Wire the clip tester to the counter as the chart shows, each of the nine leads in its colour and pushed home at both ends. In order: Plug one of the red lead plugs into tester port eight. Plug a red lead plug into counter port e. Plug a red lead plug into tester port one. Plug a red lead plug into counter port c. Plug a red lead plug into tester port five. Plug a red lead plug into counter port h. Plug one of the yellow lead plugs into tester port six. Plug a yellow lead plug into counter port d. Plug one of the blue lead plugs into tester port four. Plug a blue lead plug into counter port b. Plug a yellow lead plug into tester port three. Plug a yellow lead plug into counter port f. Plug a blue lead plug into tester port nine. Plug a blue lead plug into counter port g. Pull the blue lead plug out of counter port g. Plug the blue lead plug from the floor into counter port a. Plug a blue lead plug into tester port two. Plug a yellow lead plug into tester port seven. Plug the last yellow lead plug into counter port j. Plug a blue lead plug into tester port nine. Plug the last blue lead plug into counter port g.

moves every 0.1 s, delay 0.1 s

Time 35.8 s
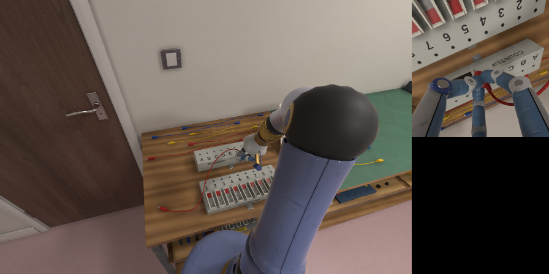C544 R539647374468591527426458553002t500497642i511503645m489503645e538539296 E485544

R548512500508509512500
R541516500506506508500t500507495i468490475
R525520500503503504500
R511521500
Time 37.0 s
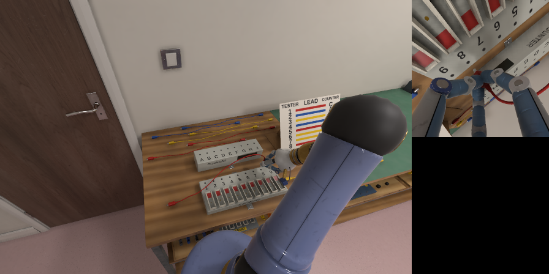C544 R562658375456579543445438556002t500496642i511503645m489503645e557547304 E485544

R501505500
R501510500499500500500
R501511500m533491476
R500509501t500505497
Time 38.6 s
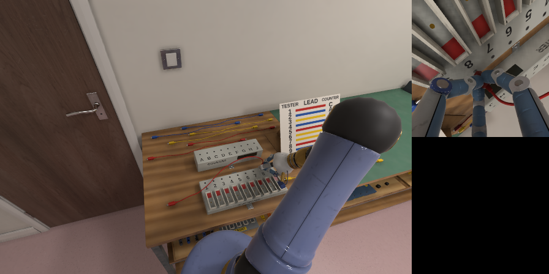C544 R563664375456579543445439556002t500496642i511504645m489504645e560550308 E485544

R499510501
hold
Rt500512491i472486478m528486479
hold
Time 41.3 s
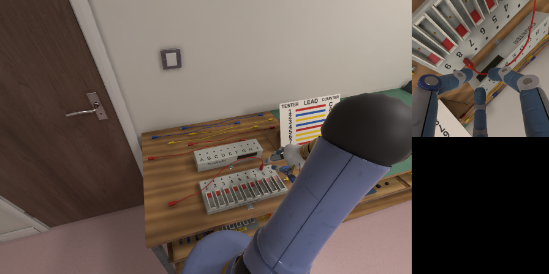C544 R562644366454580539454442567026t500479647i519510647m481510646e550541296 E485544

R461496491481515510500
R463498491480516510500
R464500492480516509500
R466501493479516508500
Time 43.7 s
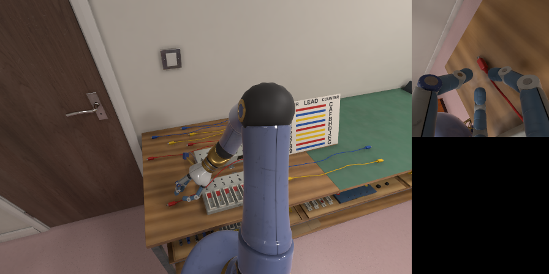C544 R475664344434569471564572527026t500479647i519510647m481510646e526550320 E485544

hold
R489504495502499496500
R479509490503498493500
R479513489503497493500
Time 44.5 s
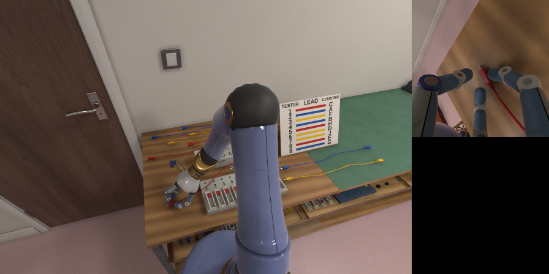C544 R467670340442576473569564532026t500479647i519510647m481510646e520551320 E485544

hold
R500500500
hold
hold
R500498500
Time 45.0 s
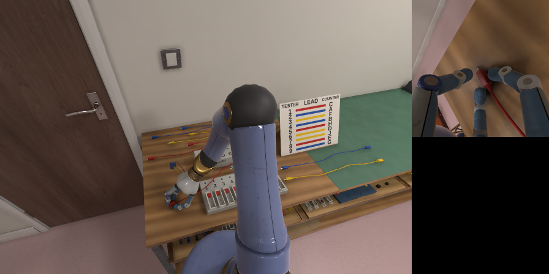C544 R466672339442576473569564532026t500479647i519510647m481510646e520552322 E485544

R499497500
hold
R499500499
R499502499
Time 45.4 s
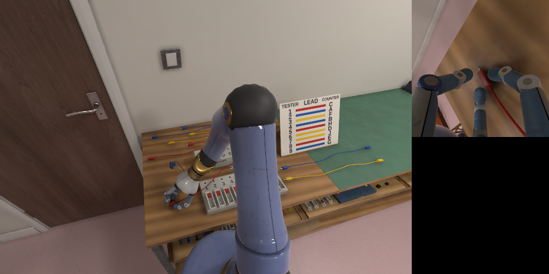C544 R466671339442576473569564532026t500479647i519510647m481510646e520552321 E485544

R500503500
hold
hold
hold
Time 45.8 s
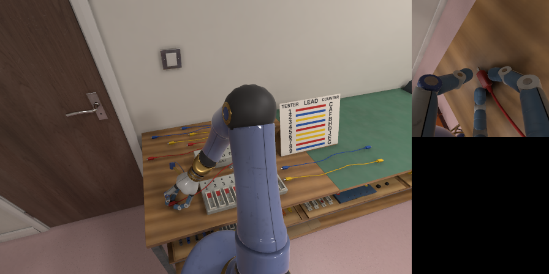C544 R466672339442576473569564532026t500479647i519510647m481510646e519552322 E485544

Rt500505500i496498500m504498500
hold
Rt500505500i495498500m504498500
Rt500505500i495498500m504498500
Rt500505500i495498500m504498500
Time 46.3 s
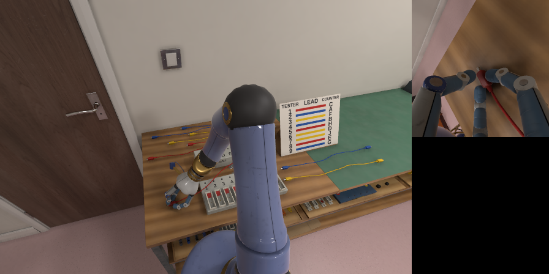C544 R466672339442576473569564532016t500485647i514508647m485508647e519552322 E485544

Rt500505500i498499500m505498500
Rt500504498i493496496m507496496
Rt500511493i483490489m517491489
Rt500516488i474486481m524487481
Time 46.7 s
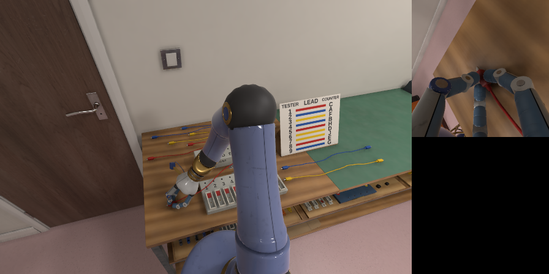C544 R466672339442576473569564532008t500491645i513505647m488505646e519552322 E485544

Rt500514490i473488481m525488482
Rt500513491i471489479m527488480
Rt500512493
hold
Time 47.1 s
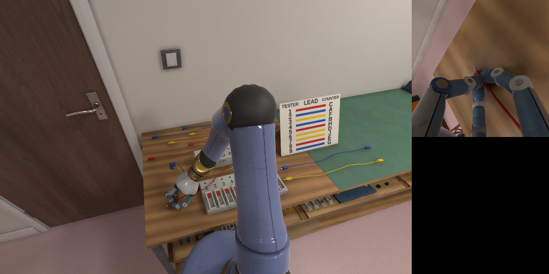C544 R466672339442576473569564532002t500496641i512502645m489503644e519552322 E485544

Rm527489481
hold
hold
R500490500i471490478
R501480501501499500500
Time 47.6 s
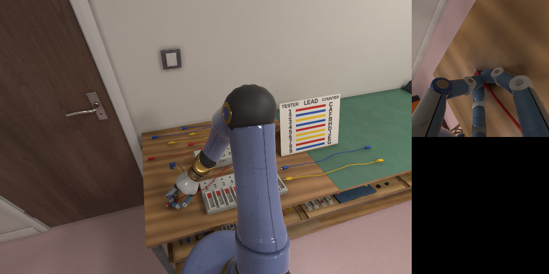C544 R466672339442576473569564532002t500496642i512502645m489503644e519552322 E485544

R508473508505495499500
R516470516509491498500
R521473521514487497500
R523478524517483497500
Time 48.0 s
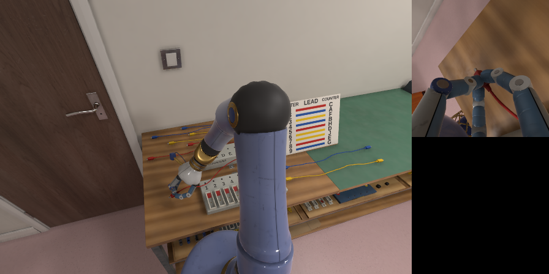C544 R471660344446580476567559545002t500496642i512502645m489503644e521546313 E485544

R523484525518480497500t500510493i470491478m528489480
R523488524519479497500
R522489522519478497500
R521490521518478497500
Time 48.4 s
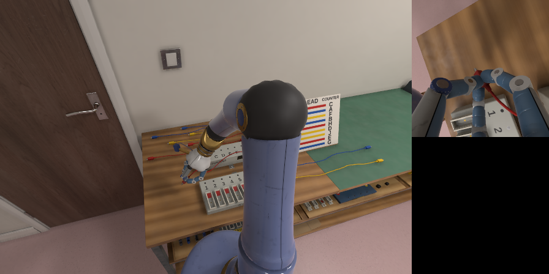C544 R481653354455588485550539577002t500496642i511503645m489503644e523542306 E485544

R520492520518478497500
R519491519518478497500
R519491518517478498500
R519493519517477498500
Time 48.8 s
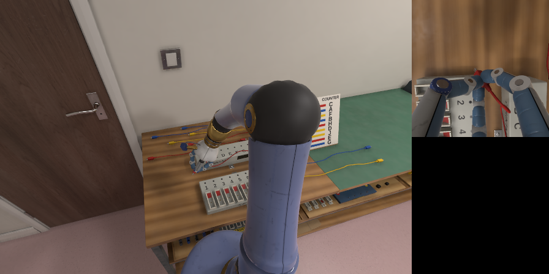C544 R490649363462592496521513597002t500496642i511503645m489503644e525541303 E485544

R519493519517477498500t500510494i469492477m528490479
R519493519517477498500
R520493519517478498500
R520494519517478498500t500509494m529490479
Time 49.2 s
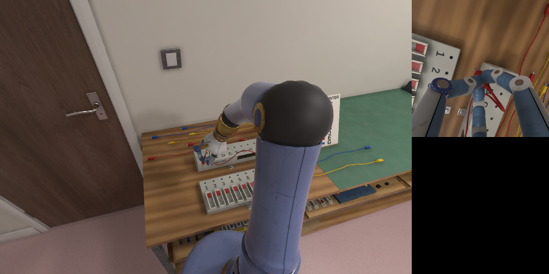C544 R499646372464593507486487598002t500497642i511503645m489503644e528540302 E485544

R521494519517477499500
R522495521517477499500t500509495
R523495522518478499500i468491477
R524496523518479499500
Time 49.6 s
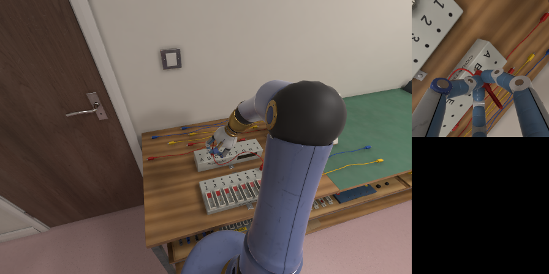C544 R508644382461590518454464581002t500496642i511503645m489503644e533541303 E485544

R527496525518479499500
R529498527518480499500
R529502528515484500500t500508495i468492476m530490478
R528507527511488500500
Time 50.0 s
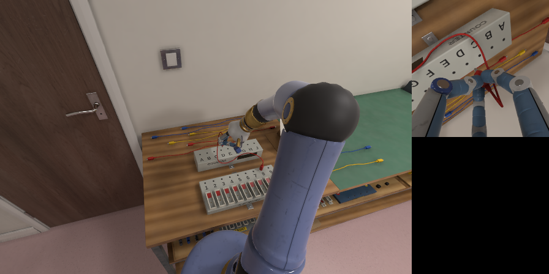C544 R520643393454584529433446551002t500496642i511503645m489503644e541544307 E485544

R519515518507494500500
R509519508
R502513502
hold
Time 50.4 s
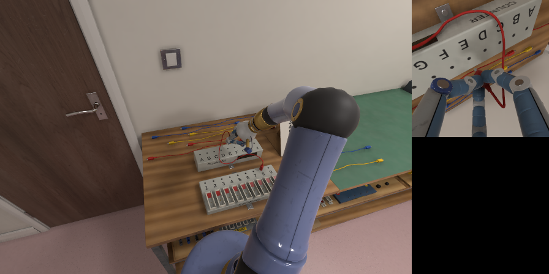C544 R527649400451582532430442541002t500496642i511503645m489503644e549549314 E485544

hold
Rt500507496
hold
R500501500i467492476
R500506498501500501500m530490477
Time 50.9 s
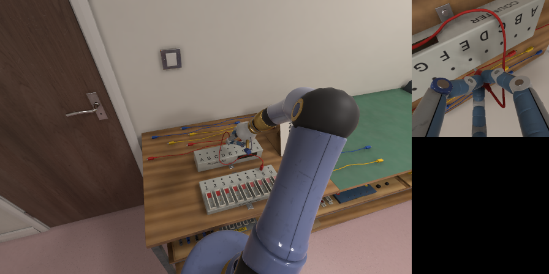C544 R527649400452582532430442541002t500496642i511503645m489503644e549550314 E485544

R500510496502500502500
R500510497
R499509499
R499507501501500500500t500506496
